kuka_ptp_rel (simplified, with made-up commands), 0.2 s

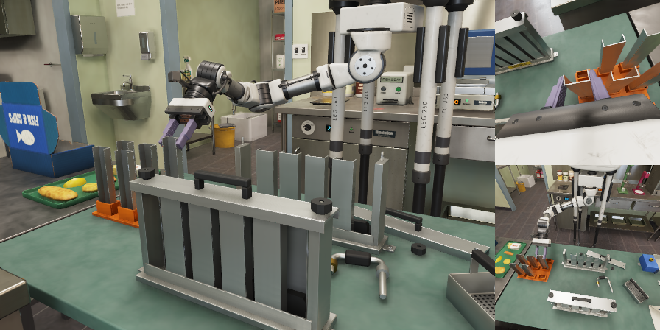R joints 73 72 -75 100 -118 58 17, 876 -198 188, 76 12 -64, 13 -99 -3, 42. Torso joints 676. Base. Camera 1484 522 387, -75 -61 -27, -63 78 -3

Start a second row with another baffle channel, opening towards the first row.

PTP_REL {A1 0.90, A2 1.36, A3 1.31, A4 2.52, A5 1.05, A6 2.03, A7 1.50}
GRIP(32.3)
